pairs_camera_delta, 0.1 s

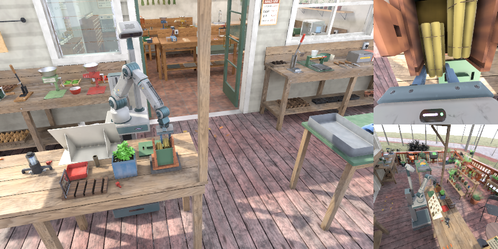R -144 116 1593, 4 86 50, -98 14 -15, 44. Base. Camera 1034, -3 -86 -51

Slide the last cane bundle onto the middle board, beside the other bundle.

position x=+0 y=+1 z=+1 rotation rx=+0.4 ry=-0.2 rz=+0.3 grip=+13 | base forward=+0 left=+0 turn_left=+0.0
